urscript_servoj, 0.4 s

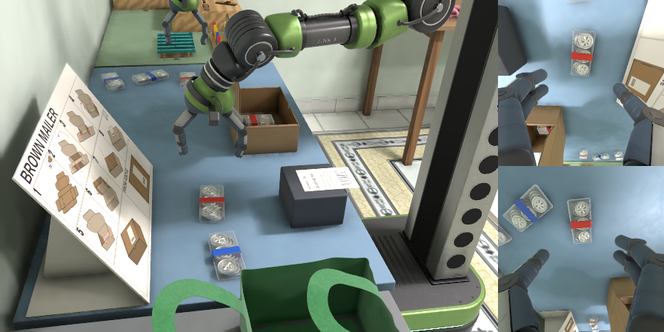R joints 15 31 55 20 -49 158, 705 -344 944, 0 10 -99, -100 -2 0, 90, tips 0 -54 146, 12 53 146, -12 53 147. L joints 15 25 65 21 -54 156, 674 334 944, -1 -11 -99, 100 -7 0, 90, tips 0 54 146, 12 -53 147, -12 -53 147. Torso joints 784. Base. Camera 722 1138 1416, -13 -83 -54, -99 14 2
servoj([0.2623, 0.5473, 0.9601, 0.3404, -0.8634, 2.7654]) # right
rq_move(74) # right
set_thumb([0.000, -0.054, 0.146]) # right
set_index([0.012, 0.053, 0.146]) # right
set_middle([-0.012, 0.053, 0.147]) # right
servoj([0.2678, 0.4436, 1.1292, 0.3652, -0.9495, 2.7249]) # left
rq_move(73) # left
set_thumb([0.000, 0.054, 0.146]) # left
set_index([0.012, -0.053, 0.147]) # left
set_middle([-0.012, -0.053, 0.147]) # left
set_torso([0.784])
set_base([0.000, 0.000, 0.0000])

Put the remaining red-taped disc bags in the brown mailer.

servoj([0.2598, 0.5447, 0.9654, 0.3224, -0.8565, 2.7973]) # right
rq_move(73) # right
set_thumb([0.000, -0.054, 0.145]) # right
set_index([0.012, 0.054, 0.147]) # right
set_middle([-0.012, 0.054, 0.147]) # right
rq_move(72) # left
set_index([0.012, -0.054, 0.147]) # left
set_middle([-0.012, -0.053, 0.146]) # left
set_base([0.000, 0.000, -0.0002])
